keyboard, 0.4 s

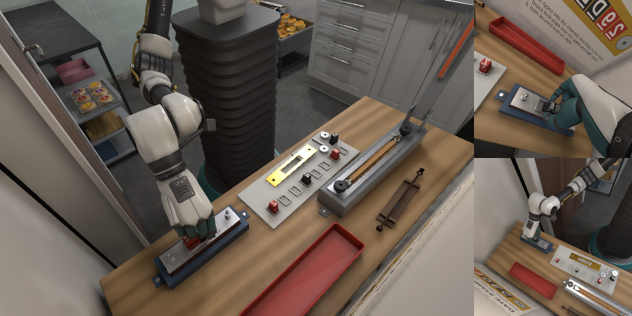R -104 480 260, 1 100 -3, 54 -3 -84, 16, tips 15 25 124, 15 69 126, 6 43 71, -10 40 63, -21 39 57. Base. Camera 551, -6 73 68, 100 8 0

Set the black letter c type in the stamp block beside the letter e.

> d29 r28 w19 i1 e18 x1 middle 0 0 1 ring 0 0 1 little 0 0 2
